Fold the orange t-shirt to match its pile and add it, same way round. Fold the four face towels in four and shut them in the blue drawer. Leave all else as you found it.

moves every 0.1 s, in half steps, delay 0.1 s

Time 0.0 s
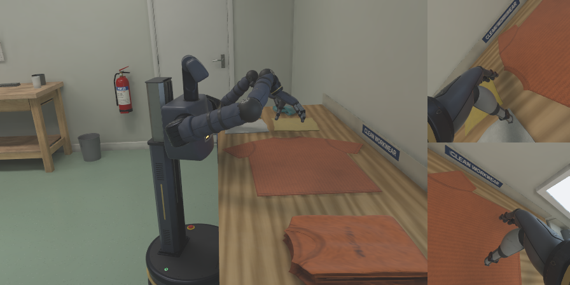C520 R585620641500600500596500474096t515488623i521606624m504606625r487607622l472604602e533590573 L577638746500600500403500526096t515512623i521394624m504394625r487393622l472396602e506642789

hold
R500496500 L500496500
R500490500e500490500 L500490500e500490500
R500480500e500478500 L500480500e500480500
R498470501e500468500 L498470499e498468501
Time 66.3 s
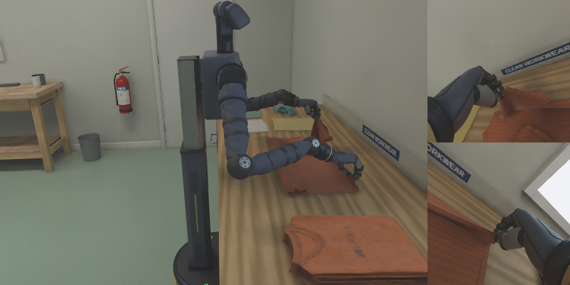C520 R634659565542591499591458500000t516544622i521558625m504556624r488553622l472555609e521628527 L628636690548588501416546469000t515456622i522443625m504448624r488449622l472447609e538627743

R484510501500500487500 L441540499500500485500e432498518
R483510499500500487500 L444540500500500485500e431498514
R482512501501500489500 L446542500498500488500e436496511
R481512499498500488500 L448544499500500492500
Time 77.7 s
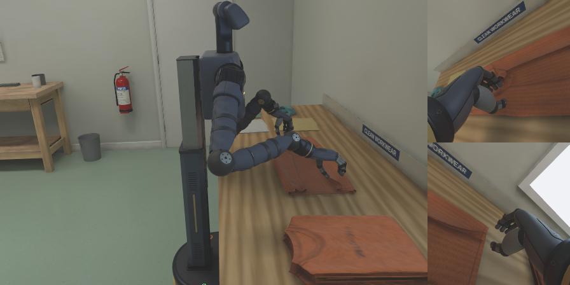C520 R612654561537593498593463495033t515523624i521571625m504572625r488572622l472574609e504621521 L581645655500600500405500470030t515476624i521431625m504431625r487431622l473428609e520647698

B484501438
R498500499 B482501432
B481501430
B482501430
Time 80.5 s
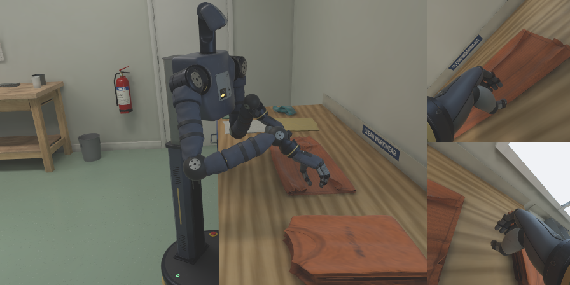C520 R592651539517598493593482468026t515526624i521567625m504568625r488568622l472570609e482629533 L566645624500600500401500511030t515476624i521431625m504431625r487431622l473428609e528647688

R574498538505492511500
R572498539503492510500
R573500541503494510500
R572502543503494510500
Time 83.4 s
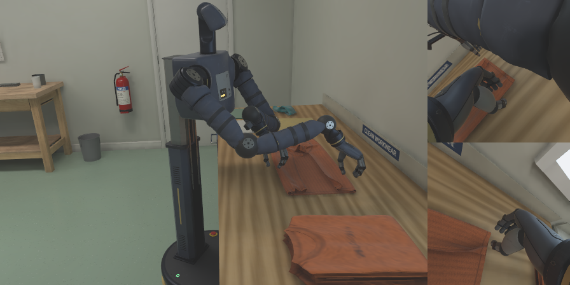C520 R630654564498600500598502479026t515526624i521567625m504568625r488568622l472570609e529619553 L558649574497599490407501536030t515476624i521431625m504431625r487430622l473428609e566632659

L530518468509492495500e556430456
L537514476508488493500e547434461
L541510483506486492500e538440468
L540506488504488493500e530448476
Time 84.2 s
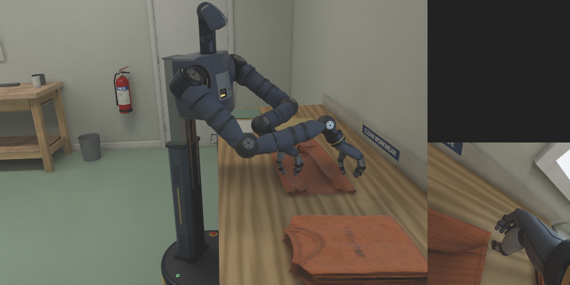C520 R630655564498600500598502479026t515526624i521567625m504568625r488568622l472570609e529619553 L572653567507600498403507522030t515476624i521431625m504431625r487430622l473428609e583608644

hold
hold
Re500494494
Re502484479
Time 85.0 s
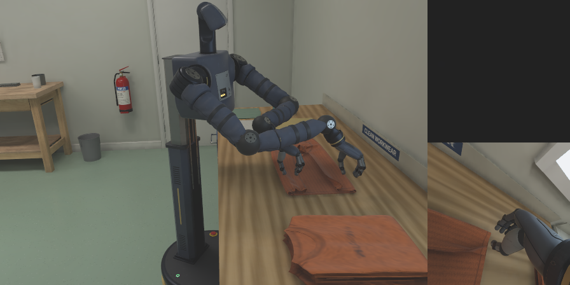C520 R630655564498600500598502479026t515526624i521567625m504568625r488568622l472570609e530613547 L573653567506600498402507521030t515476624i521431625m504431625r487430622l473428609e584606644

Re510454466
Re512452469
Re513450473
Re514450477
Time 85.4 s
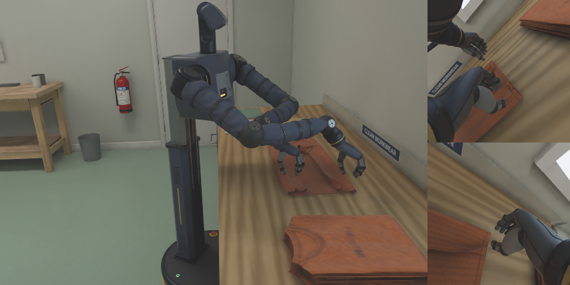C520 R630655564498600500598502479026t515526624i521567625m504568625r488568622l472570609e532603539 L573653567506600498402507521030t515476624i521431625m504431625r487430622l473428609e584606644

Re513448479
Re514448485
Re516446489
Re515452493
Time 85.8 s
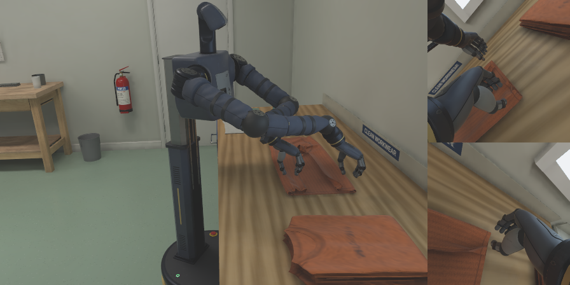C520 R630655564499600500598502479026t515526624i521567625m504568625r488568622l472570609e535592534 L573653567506600498402507521030t515476624i521431625m504431625r487430622l473428609e584606644

hold
L500500500
hold
hold
R501508502t500498500i500502500m500502500r500502500l500502500 L500510500
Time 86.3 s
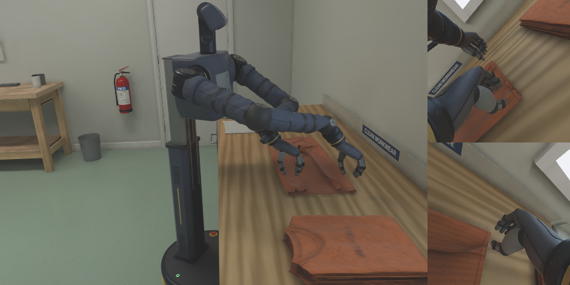C520 R630654564499600501598502479026t515526624i521567625m504568625r488568622l472570609e536586534 L573653567506600498402507521030t515476624i521431625m504431625r487430622l473428609e584607644

R501520504 L499520498
R504536505 L499536498
R506548507 L501550496
R504554507 L501558496
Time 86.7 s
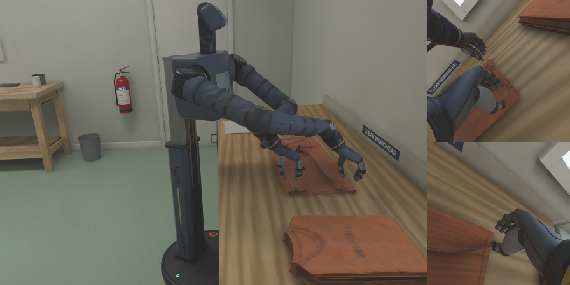C520 R631660565498600501598502479030t515525624i521569625m504570625r488570622l472572609e537588535 L573659566506600499402507521030t515476624i521431625m504431625r487430622l473428609e583608644

R505550509e508522525 L501556496e475534506
R504538505 L499542496e475532508
R504524505 L499526498
R501516502 L500516500499500498500
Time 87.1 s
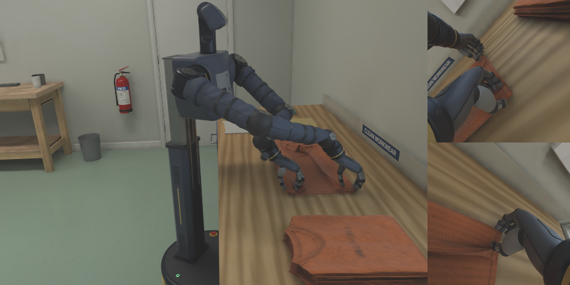C520 R632670567498600501598502479030t515524624i521569625m504570625r488570622l472572609e538593540 L573670565506600499402506521030t515476624i521431625m504431625r487430622l473428609e578615645

R500512500 L500512500
R500510500 L500508500
R500508500t500502500i500498500m500498500r500498500l500498500 L500506500r500502500l500503500
R498504501t501507499i500497500r500495500l500495500 L502506499t501492499i500504499m500501500r500506500l500506500
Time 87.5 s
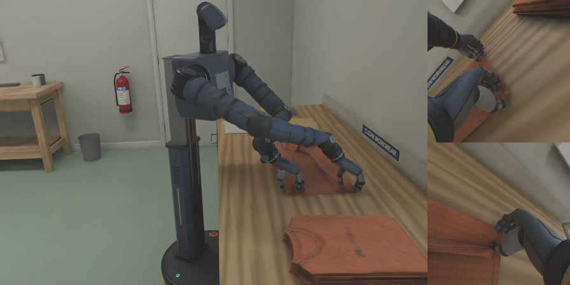C520 R632672567499600500598501479029t515525624i521569625m504569625r488570622l472572609e539595542 L573672565507600498403507521030t515476624i521431625m504431625r487431622l473428609e577616645

R496504501t501514497i500494499m500497499r500495500 Lt501485496i500508498m500503499
R496504499t502520495i500491498m500495499r500495500l501496500 L504504499t502480495i500510498m500505499
Ri500492498m500495499l501497500 L504504499i500509498l500502500
R496502501t501510497i499493499m500496500r500497500l500497500 Li500507499m500504500r500502500l500502500
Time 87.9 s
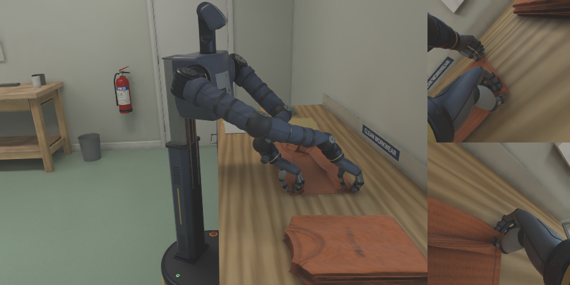C520 R631672567499600500598501479009t516540621i521562624m504565624r488564622l472566609e538595542 L574672565507600498403508521009t516460621i521437624m504435624r487436622l473434610e577616645

Rt500506498i499494499m500496500r500497500l500496500 L502502499t500495499i500506499m500503500r500503500l500503500
R496500501r500497500 L504502501t500495499i499506499m500504500r500503500l500503500
R496500499t500506498i500494498m500496499r500497500l500497500 L504504501t500494498i499506498r500503500l500503500
R496502499t500507498i500494498r500497500l500497500 L504504499t501493498i500506498m500504499r500503500l500503500
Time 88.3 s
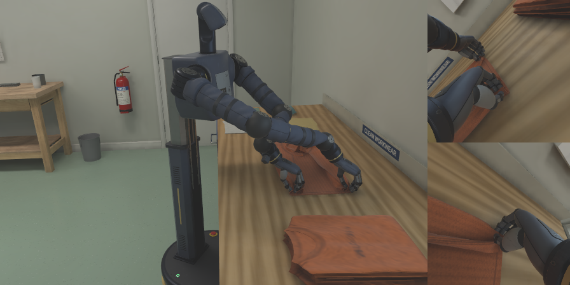C520 R630672567499600500598501479002t516543620i520559624m504561624r488561622l472562609e538595541 L574672565507600498403507521002t516457620i521441624m504438624r488439622l472437610e577616645

R496502499i500493498r500497500 L504504499i500507499r500503500l500503500
Rm500497500 L504502501m500503499
R498500501t500507498i500492498r500498500l500499500 L506504500t501492497i500507498m500503499r500502500l500502500
R498502501t500508497m500496499l500499500 L504504499t501491496i500508497m500504499r500502500l500502500
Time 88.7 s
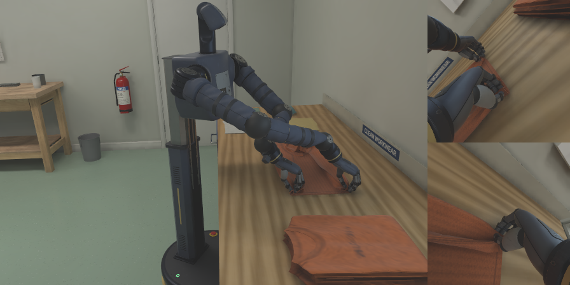C520 R630672567499600500598501479001t517544621i520560624m504560624r488557622l472560609e537595540 L575672565507600498403507521001t516458621i521442624m504441624r488442622l472440610e577616646

Ri500491497l500498500 Lt501490496
Rt500509497m501496499r500499500 L502504499
Lr500501500l500501500
Rr500499500
R500502500i499490497m500495498r500499500l500499500
Rt500510496r500499500 L504504499
R500502500
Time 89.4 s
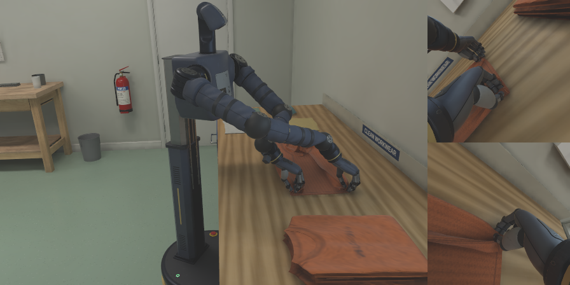C520 R629672567499600500598501479000t517544621i521560625m504559625r488555622l472557609e537595540 L575672565507600498403507521001t517457621i521442624m504441624r488444622l472443610e577616646

Rr500499500l500499500
hold
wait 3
R502494501 L499496502
R504484505 L498486507501500502500
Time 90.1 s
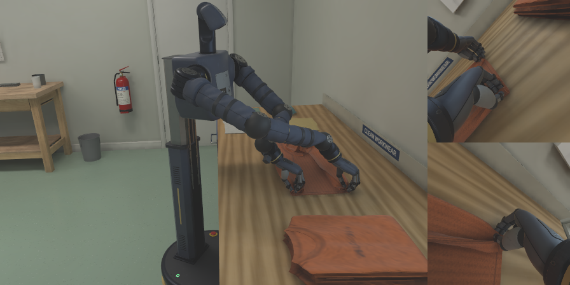C520 R629672567499600500598501479000t517544621i520560625m504559624r488554622l472556609e537595540 L575672565507600498403507521001t517457621i521442624m504442624r488445622l472443610e577616646

R505470511499500498500 L497472511
R505458517499500496500 L495458518501498502500
R506450525497498497500 L495452525499498502500e523486514
R503448530496498499500e513470500 L499452530497498503500e527484519
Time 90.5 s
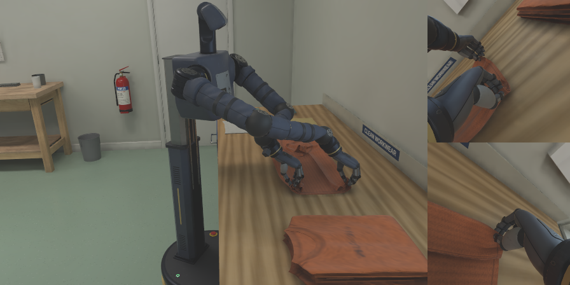C520 R630665570500600500598500479000t517544621i520559625m504559624r488554622l472556609e538593539 L574665568506600498402506520000t517457621i521442624m504442624r488445622l472443610e580615647

R502450535496496501500e516468504 L502452533496496501500
R500452535496496501500 L503450537496496501500m500503499r500501500
R499452538496496501500 L501452539496498501500
R500452542496498501500 L499454540496498499500t500490496
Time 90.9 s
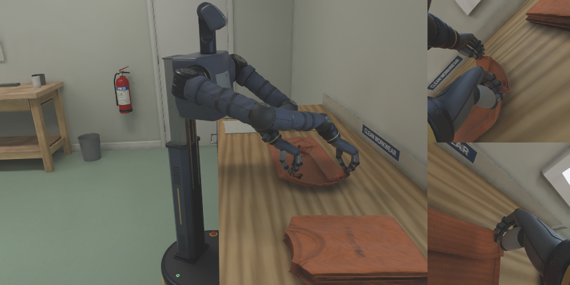C520 R630654577500600497598499482000t517544621i520559625m504559624r488554622l472556609e540587539 L575654575505600495402506518000t517457621i521442624m504443624r488445622l472443610e585612652

R501454546496498501500 L499456544498496499500
R502458548496496501500 L501456546498496501500l500501500
R500458548494496500500 L502458549496496501500i499509497e522484531
R499460552494496500500 L501460552496496501500e536458529
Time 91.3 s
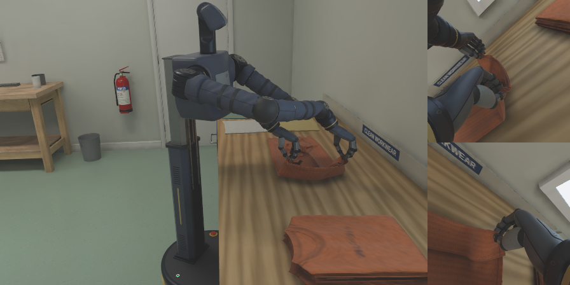C520 R631644587500600493599499484000t517544621i520559625m504559624r488554622l472556609e544583543 L574644585505600492401506516000t517457621i521442624m504443624r488446622l472443610e589611659

R500460556496496501500 L500462554496496501500e547434525
R501462558496496501500 L501464558496496501500e547424525
R501464560496496499500 L500466561t501490496e541430532
R500468563496498499500e520498544 L500468563498498501500e532438536
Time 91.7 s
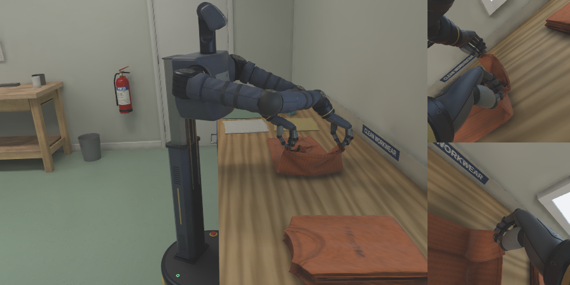C520 R631636599500599490599499487000t517544621i520559625m504559624r488554622l472556609e548578550 L575636597505599488401507513000t516456621i521442625m504444624r488446622l472444610e598599666

R500472563496498501500e516506545 L500472561496496501500e526448538
R500478556496496501500e515498543 L500478556e520460538
R500484542 L500484542498498501500m501502499r500501500e511474530
R499490525 L499490525e506484519
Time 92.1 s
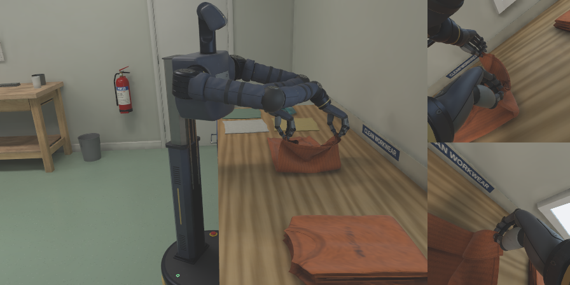C520 R631630612500599487599499489000t517544621i520559625m504559624r488554622l472556609e552577559 L575630610505599486401507510000t516456621i521442625m504444624r488446622l472444610e604587674

R500496513 L499496511e502492508
hold
hold
hold
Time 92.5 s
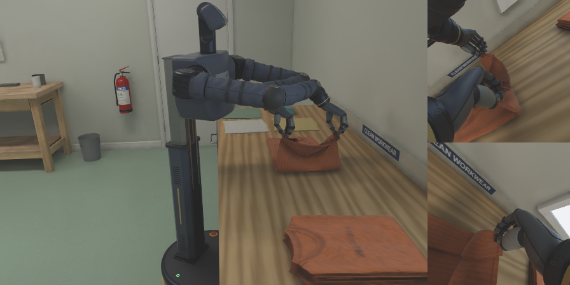C520 R631629614500599487599499489000t517544621i520559625m504559624r488554622l472556609e553576562 L574630612505599486401507510000t516456621i521442625m504444624r488447622l472444610e605585677

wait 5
R499500498
hold
R499498498 L499500498 B500500502
R499498496 B500500504
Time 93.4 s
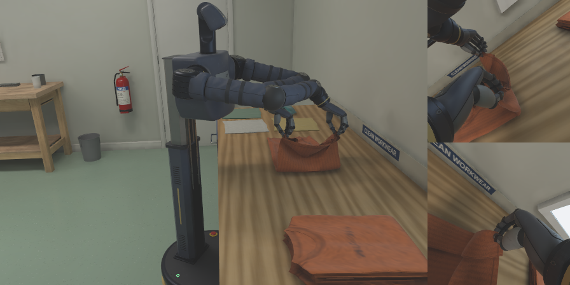C520 R631630614500599487599499489000t517544621i520559625m504559624r488554622l472556609e553576562 L574630612505599486401506510000t516456621i521442625m504444624r488447622l472444610e604585677

R499500496 L499500498 B500500505
R498500494498502501500 L499500496500502500500 B500500506
R497500490 L498498494 B500500507
R498498488500502500500 L498498492500502500500 B500500509
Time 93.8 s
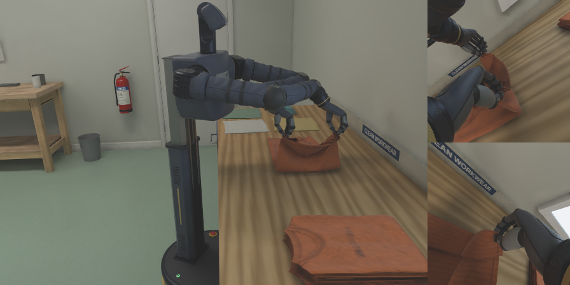C520 R631629615500599486600499490000t517544621i520559625m504559624r488554622l472556609e554576562 L575630612505599486401506509000t516456621i521442625m505444624r488447622l472444610e604585678

R498500486500504500500 L495500491500502500500 B500500510
R497500484500504500500 L495500489500504500500 B500500511
R496500480500504500500 L497500489500504500500 B500500512
R495500476500504500500 L496500487500504500500 B500500513
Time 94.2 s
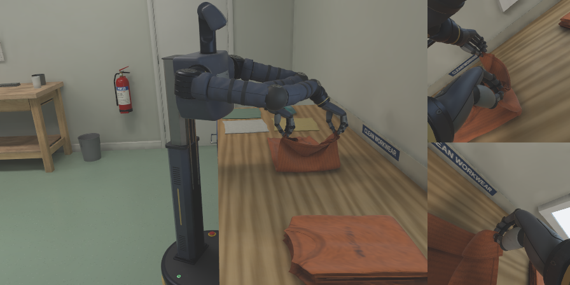C520 R631629616500599486600499491000t517544621i520559625m504559624r488554622l472556609e555576562 L575630613505599486401506508000t516456621i521442625m505444624r488447622l472444610e603585680

R494500475500504500500 L495500485500506500500 B500500514
R494500473500506500500 L495498483500506500500 B500500515
R494500473500506500500 L492498481500506500500 B500500517
R495500470500506500500 L492500481500506500500 B500500518
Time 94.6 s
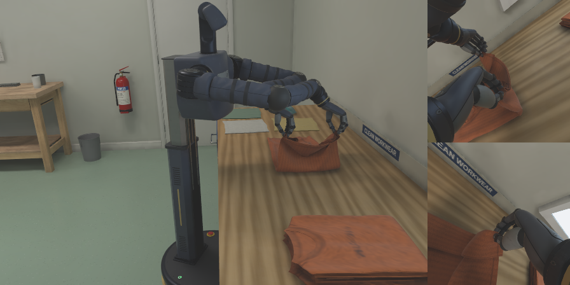C520 R631629617500599486600499491000t517544621i520559625m504559624r488554622l472556609e558577561 L575629614505599486401506508000t516456621i521442625m505444624r488447622l472444610e601585682

R494498466500506500500 L494500481500506500500 B500500518
R493498464500506500500 L494500479500506500500 B500500518
R492500461500508500500e491494469 L491500476500508500500 B500500520
R492500461500508500500 L491500476499508498500e502490479 B500500521
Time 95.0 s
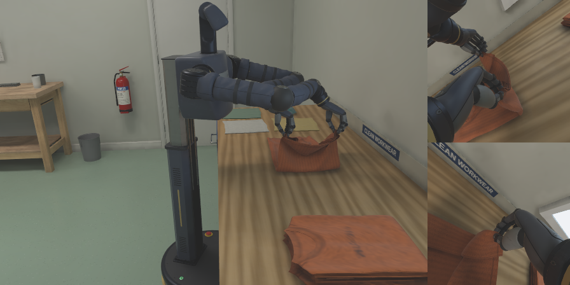C520 R631629618500599486600498492000t517544621i520559625m504559624r488554622l472556609e560577559 L575629614505599486400506507000t516456621i521442625m505444624r488447622l472444610e598585685

R492500461500508500500 L492500475498508499500e501492481 B500500521
R494500458500508500500 L492498475498508501500 B500500522
R491500457500508500500 L490500474501508502500 B500500523
R491498457500510500500 L489500472500508500500 B500500523
